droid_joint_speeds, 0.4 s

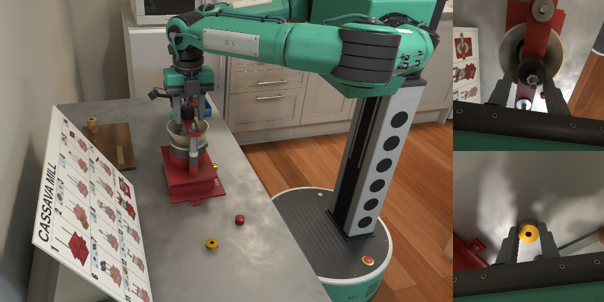R joints 81 12 -98 79 -98 79 -91, 620 15 21, 1 -1 -100, -35 -94 0, 29. L joints 107 40 -106 93 103 -85 -38, 632 225 216, -1 0 -100, -100 -3 1, 46. Torso joints 591. Camera 772 1031 655, -24 -80 -55, -97 26 5

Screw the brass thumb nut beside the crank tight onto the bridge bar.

[0.23, 0.03, 0.14, 0.11, 0.19, 0.24, 0.06, 1.00, 0.13, 0.06, 0.05, -0.04, 0.09, -0.15, 0.22, 0.62, 0.001]
